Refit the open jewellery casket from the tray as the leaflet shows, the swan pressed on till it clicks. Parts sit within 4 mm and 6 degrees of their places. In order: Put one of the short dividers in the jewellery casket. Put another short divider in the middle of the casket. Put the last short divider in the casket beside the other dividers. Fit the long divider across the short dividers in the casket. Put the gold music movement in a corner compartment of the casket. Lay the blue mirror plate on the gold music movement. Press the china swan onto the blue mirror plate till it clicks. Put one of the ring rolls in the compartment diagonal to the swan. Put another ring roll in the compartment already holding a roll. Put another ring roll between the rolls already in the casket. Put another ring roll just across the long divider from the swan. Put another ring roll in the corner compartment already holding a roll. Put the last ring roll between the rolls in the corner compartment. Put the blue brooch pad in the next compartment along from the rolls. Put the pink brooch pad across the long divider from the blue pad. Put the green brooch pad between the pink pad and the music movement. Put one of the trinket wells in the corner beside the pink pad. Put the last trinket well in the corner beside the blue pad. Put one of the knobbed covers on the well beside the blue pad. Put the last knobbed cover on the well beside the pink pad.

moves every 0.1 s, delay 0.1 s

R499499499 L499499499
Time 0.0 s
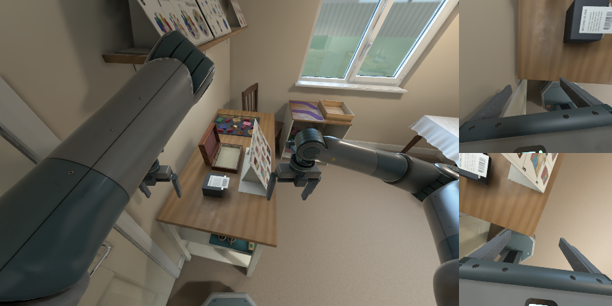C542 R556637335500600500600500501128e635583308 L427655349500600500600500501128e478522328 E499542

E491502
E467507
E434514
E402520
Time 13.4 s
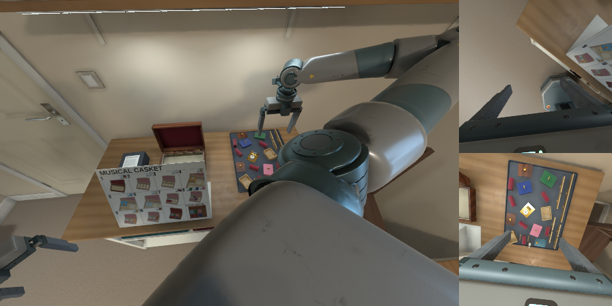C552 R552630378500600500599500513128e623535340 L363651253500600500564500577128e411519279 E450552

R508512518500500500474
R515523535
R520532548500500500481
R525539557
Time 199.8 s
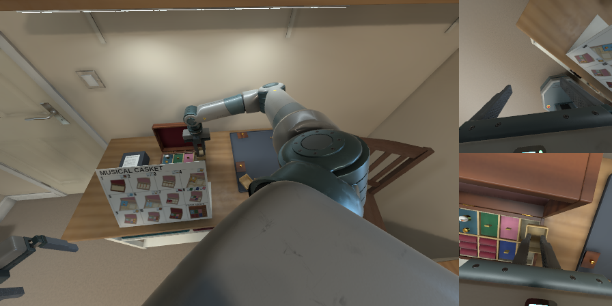C552 R458680386501600500599499511025e539588382 L364651253500600500564500577128e413519278 E450552

hold
hold
hold
hold
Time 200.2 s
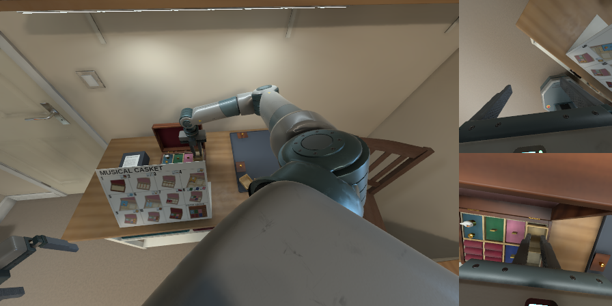C552 R455682386500600500600500509025e537589382 L364651253500600500564500577128e412519278 E450552

R500499498
R500500498
R500502499
R500503499
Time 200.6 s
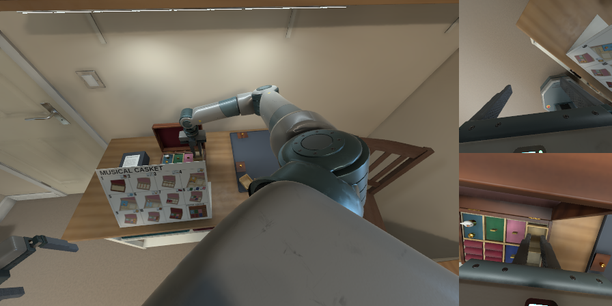C552 R455682386500600501600500509025e537589382 L364651253500600500564500577128e412519278 E450552

R500505499
R500505498
R500505498
R500505498
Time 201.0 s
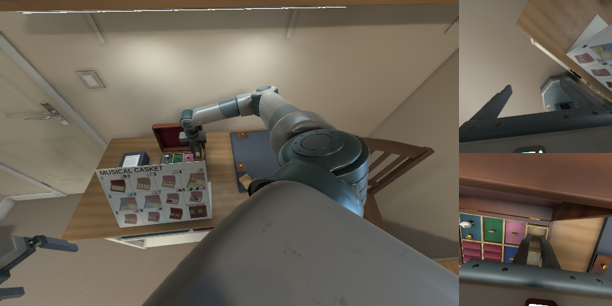C552 R455684386500600501600500509025e537590381 L364651253500600500564500577128e412519278 E450552

R500505499
R501506499
R501506499
R501506499
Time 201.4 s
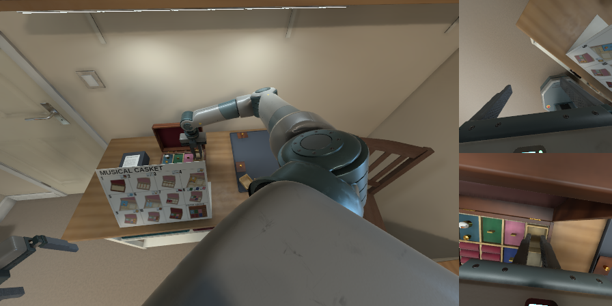C552 R455686386500600501600500509025e536592381 L364651253500600500564500577128e412519278 E450552

R500505499
R500505498
R500505498
R500505498
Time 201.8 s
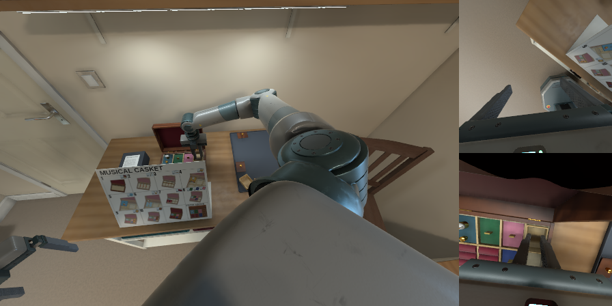C552 R455689386500600501600500509025e536593380 L364651253500600500564500577128e412519278 E450552

R500504499
hold
hold
hold
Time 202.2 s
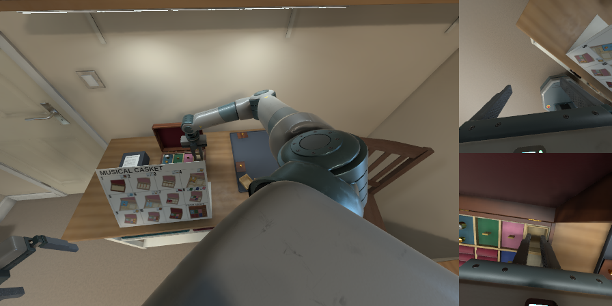C552 R455690386500600500600500509025e535593380 L364651253500600500564500577128e412519278 E450552

hold
R500499499500500500490
R500499499500500500490
hold
R500499499500500500504
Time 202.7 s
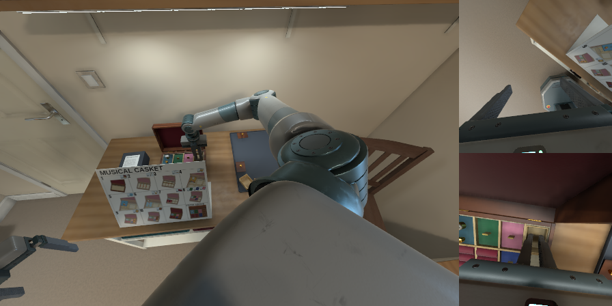C552 R455690386500600500600500509015e536593380 L364651253500600500564500577128e412519278 E450552

R501497499
R501487498
R502476498500499500500
R509468493499496500500
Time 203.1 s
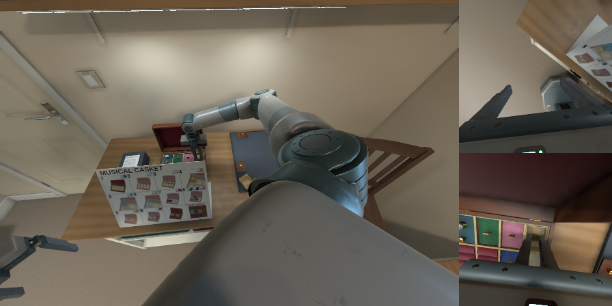C552 R455688386500600500600500509019e536593380 L364651253500600500564500577128e412519278 E450552

R520468487498492499500
R541476476497490498500
R558487466496488497500
R571495459495487496500
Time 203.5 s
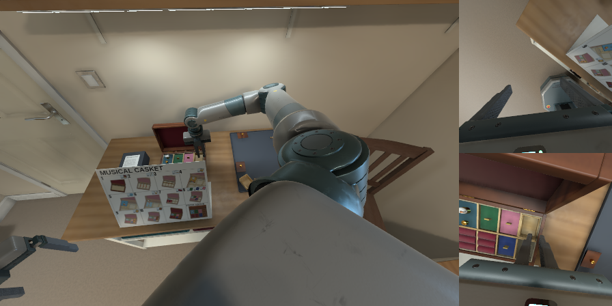C552 R464679381501600498598500518019e543588382 L364651253500600500564500577128e413519278 E450552

R575499456494486496500
R576500456493486497500
R577501455493485497500
R577501455493485497500
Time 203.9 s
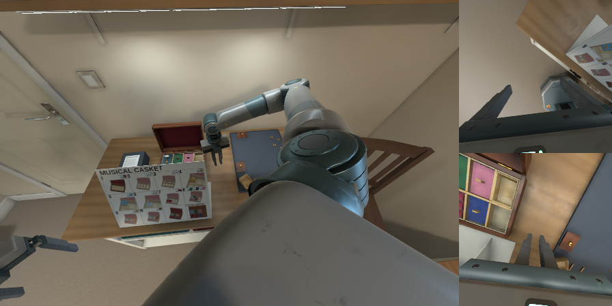C552 R489679367505600493594498534019e562583380 L364651253500600500564500577128e412519278 E450552

R576501455493485497500
R571502458494487498500
R563505463494489498500
R547509472495491498500
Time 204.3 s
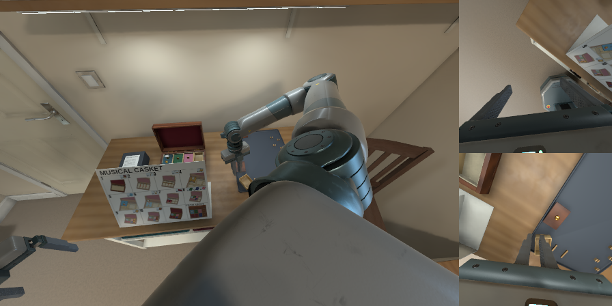C552 R514680353509599487587498550019e581576375 L364651253500600500564500577128e412519278 E450552

R529512482496492499500
R514509490497494499500
hold
hold
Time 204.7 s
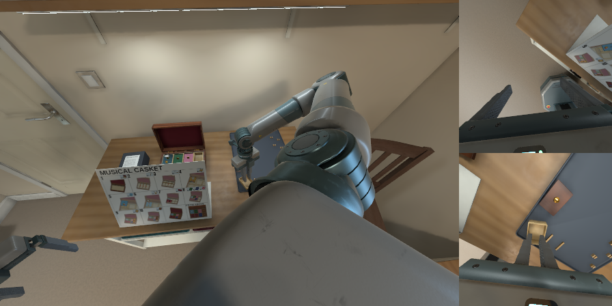C552 R524683347512598483582500557019e588573373 L363651253500600500564500577128e412519278 E450552

hold
hold
R501507499
R501514499500501500500e493505503
R501519499
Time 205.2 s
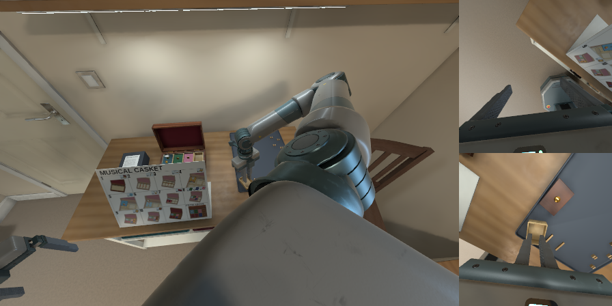C552 R524685347512598483582500557019e587574373 L363651253500600500564500577128e412519278 E450552

R500518500
R500512499
hold
R500502498
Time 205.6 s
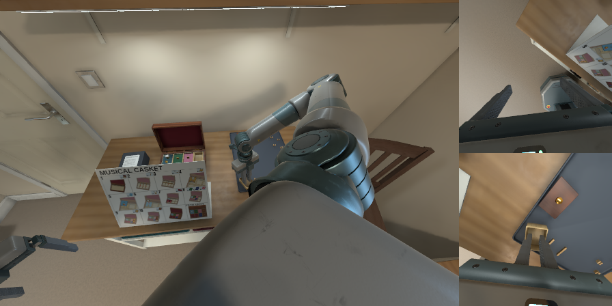C552 R525690347512598483582500557019e585576373 L364651253500600500564500577128e412519278 E450552

R500500498500500500510
R500499499
R500498499
hold
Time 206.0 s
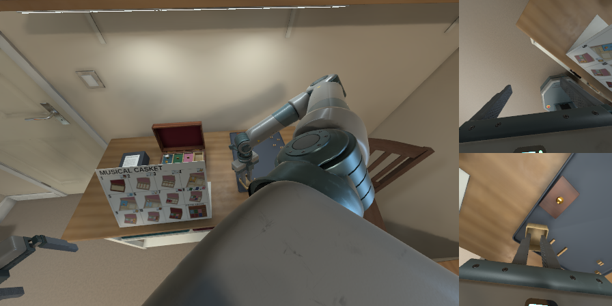C552 R524690347512598483582500557026e585577373 L363651253500600500564500577128e412519278 E450552

hold
hold
R500489499
R499478499
R492467501500500501500
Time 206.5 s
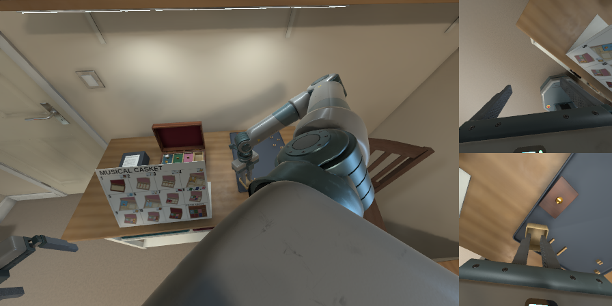C552 R524689347512598483582500557026e585576373 L364651253500600500564500577128e412519278 E450552

R483463503500501502500
R462472509500507501500
R443484515500514500500
R429494519500517500500
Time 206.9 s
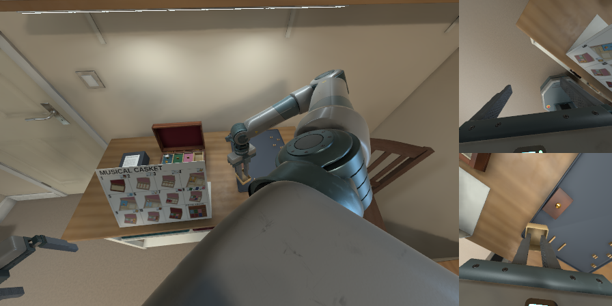C552 R516678349510598482585501553026e585573374 L363651253500600500564500577128e412519279 E450552

R425497521500516500500
R424497521500514500500e440522515
R424497520500514500500e438519513
R424496520501514500500
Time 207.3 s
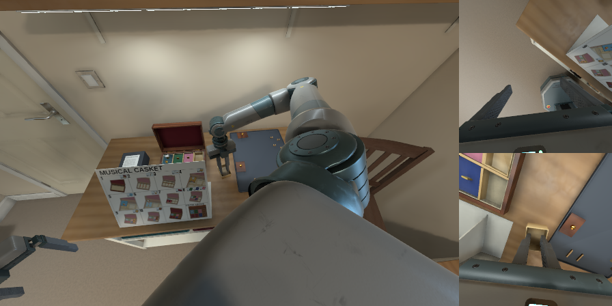C552 R491678356507598480593501536026e568581379 L364651253500600500564500577128e412519278 E450552

R425497520501515500500
R431500518500515500500
R440503516500514500500
R457508511500511500500
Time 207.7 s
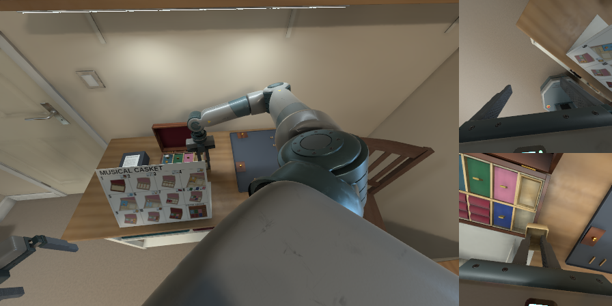C552 R466677364504598478598500519026e547587382 L364651253500600500564500577128e412519278 E450552

R475511506501509500500
R490509502
hold
hold
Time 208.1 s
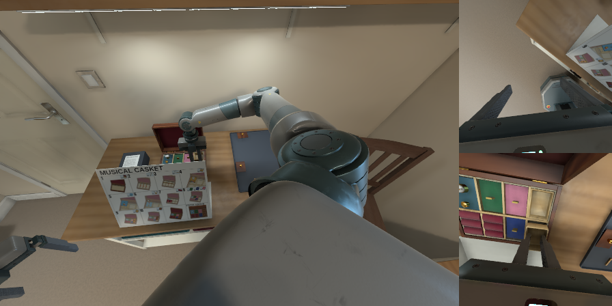C552 R458681366503598478600499510026e538591381 L364651253500600500564500577128e413519278 E450552

hold
hold
R499499499
R499500499
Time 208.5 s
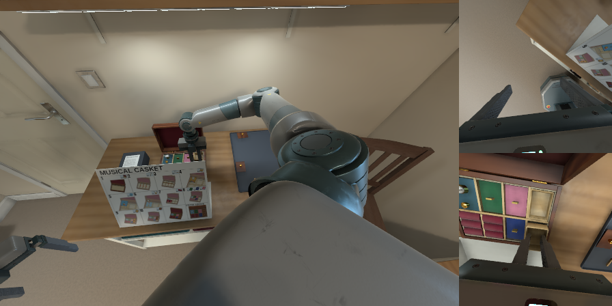C552 R457681366502598479600500510026e538591381 L364651253500600500564500577128e412519278 E450552

R500502499500501500500
R500504498
R500505498
R500505498
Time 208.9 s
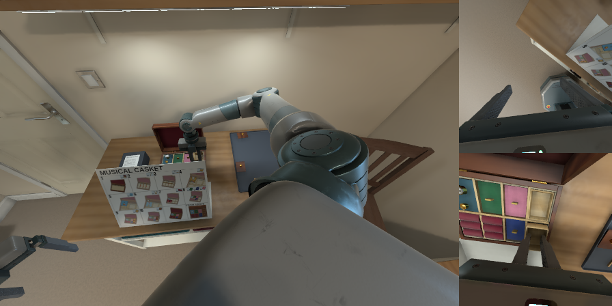C552 R457682366502598478600500509026e538591381 L364651253500600500564500577128e412519278 E450552

R500505499
R500505499
R500505499
R500505499
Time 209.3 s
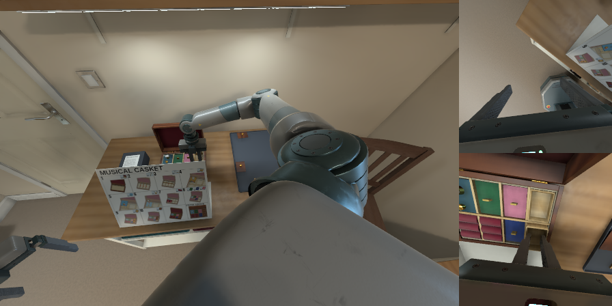C552 R457684366502598478600500509026e537592381 L364651253500600500564500577128e412519278 E450552

R501505498
R501506498
R500506498
R500506499
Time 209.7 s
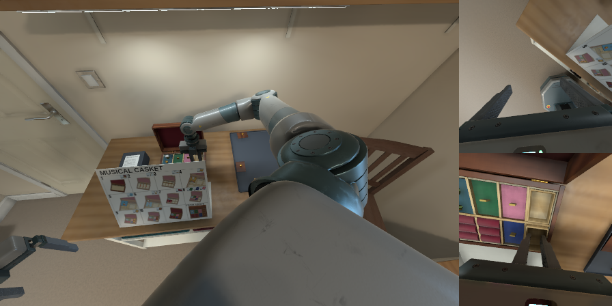C552 R457687366502598478600500509026e537593380 L364651253500600500564500577128e412519278 E450552

R500505499
R501505499
R500504499
hold
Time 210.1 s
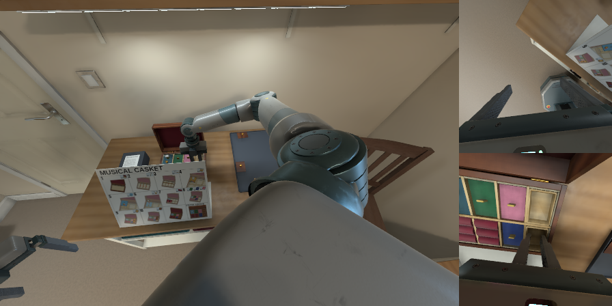C552 R457689366502598478600500509026e536595380 L364651253500600500564500577128e412519278 E450552

R500500499
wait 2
R500499499500500501490
R500499499500500501490
hold
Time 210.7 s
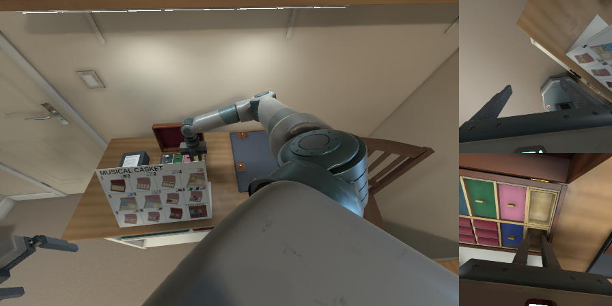C552 R457689366502598479600500509020e536595380 L364651253500600500564500577128e412519278 E450552

R500499499500500500503
R500494499
R500484499
R503474501501500500500
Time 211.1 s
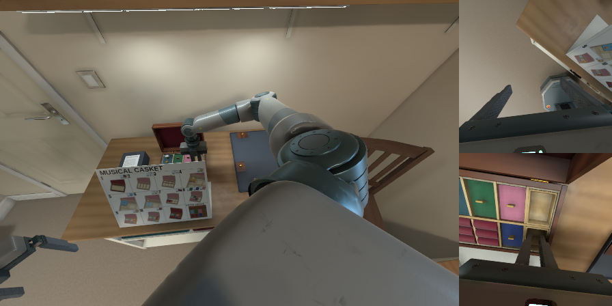C552 R457689366502598478600500509019e537594380 L364651253500600500564500577128e412519278 E450552

R509468506503500500500
R522471515504501500500
R539480528505501500500
R552490539505502500500
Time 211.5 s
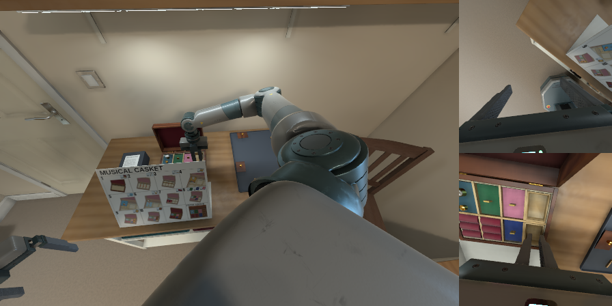C552 R460680369501598481600500508019e541590381 L364651253500600500564500577128e413519278 E450552

R560497545506502500500
R561500548507502500503e548480497
R561500550507502500500e544479496
R559500553507502499500
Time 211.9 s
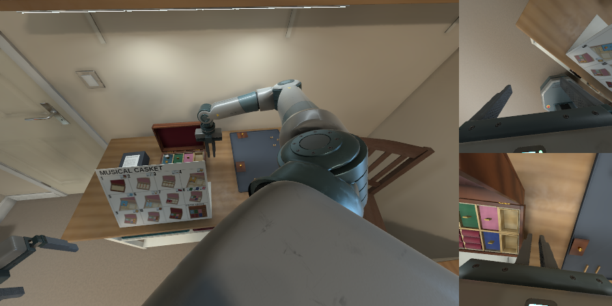C552 R478678383501599488600500506022e558583381 L364651253500600500564500577128e412519278 E450552

R556500555507502500500
R554500557508502500500
R552500560508502500500
R549500562508502500503
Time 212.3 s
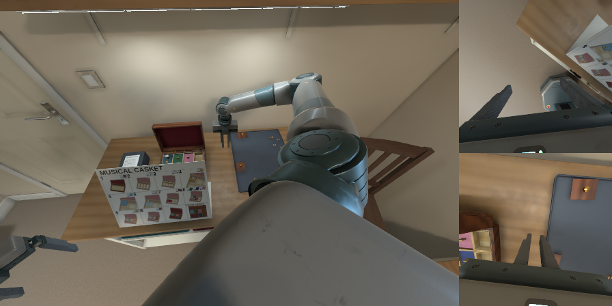C552 R498679402500600496600500504022e571577379 L364651253500600500564500577128e412519278 E450552

R547500564507502500500
R544501561507502500500
R540503556507502500500
R531506544506501500500
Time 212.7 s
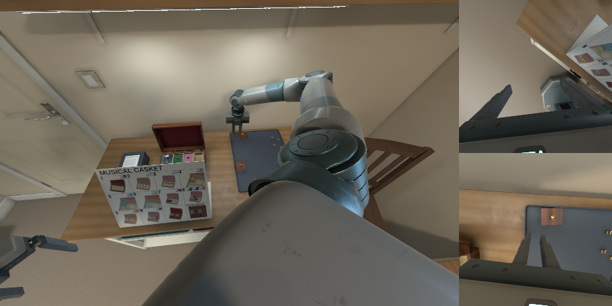C552 R514680424500600503600500501025e577574377 L364651253500600500564500577128e412519278 E450552

R521509529505501500500
R511510515504501500500
hold
hold
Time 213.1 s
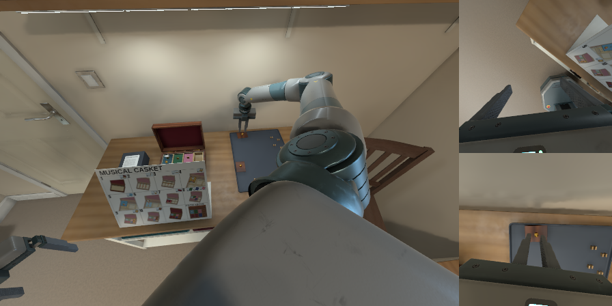C552 R523683436500600509600500500025e577576377 L363651253500600500564500577128e412519278 E450552

hold
hold
R500506498501500500500
R500514497
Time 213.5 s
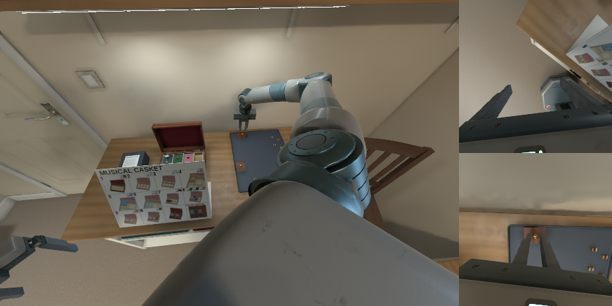C552 R523684437500599510600500500025e577576377 L364651253500600500564500577128e412519278 E450552

R499519497
R500518498
R500512499
R500506498
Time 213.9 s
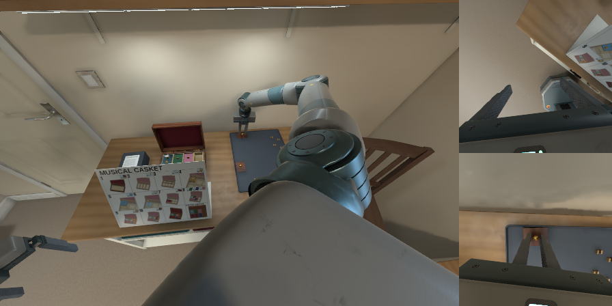C552 R523690437500599511600500500025e575579377 L364651253500600500564500577128e412519278 E450552

hold
hold
hold
R500499499500500500475
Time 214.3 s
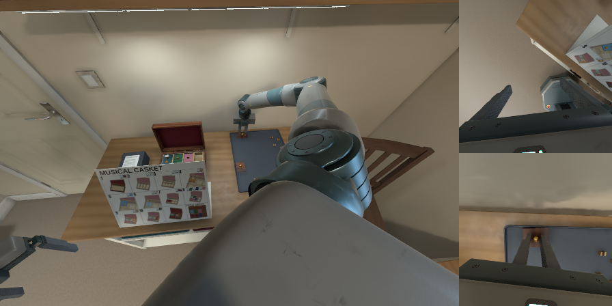C552 R523691437500599511600500500025e575580377 L364651253500600500564500577128e412519278 E450552

hold
hold
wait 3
R500488499
R499478498501501500500
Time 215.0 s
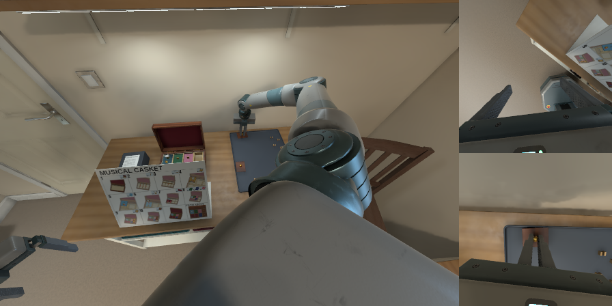C552 R523691437500599511600500500012e574580377 L363651253500600500564500577128e412519278 E450552

R495468492500510500500e506484501
R486466483499520501500
R472472468498527501500
R458482454498531501500
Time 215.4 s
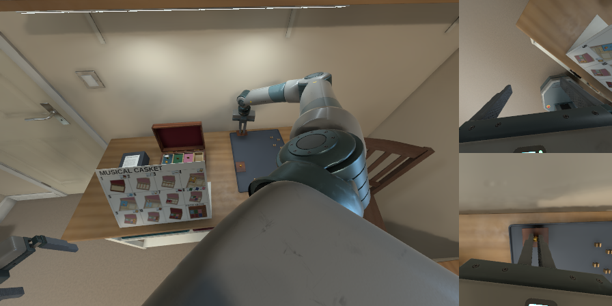C552 R521683435501599511599500490012e577575377 L363651253500600500564500577128e412519278 E450552

R450490446498533501500
R446494442498534501500
R446496441498535500500
R446497441498536500500
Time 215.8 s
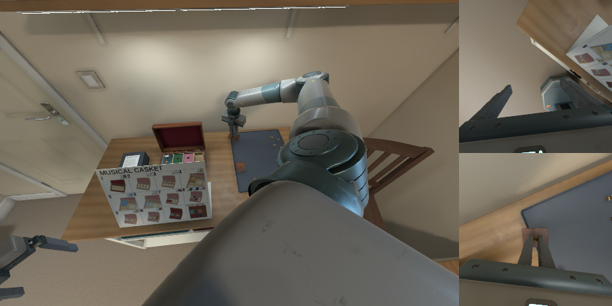C552 R506679418503600508589501454012e574576378 L363651253500600500564500577128e412519278 E450552

R446497441499536500500e463517507
R446497441499536500500e458517507
R446497440500536499500
R446497441500536499500
